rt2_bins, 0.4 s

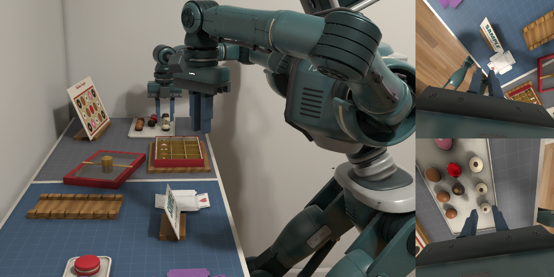R 386 -498 49, -1 -1 -100, -99 14 1, 32. L 410 163 205, -1 1 -100, 54 -84 -1, 16. Base. Camera 612 1070 467, -22 -93 -30, -97 23 2

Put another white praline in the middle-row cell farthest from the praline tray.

0 127 130 114 128 128 128 180 128 128 128 128 128 128 218 128 128 128
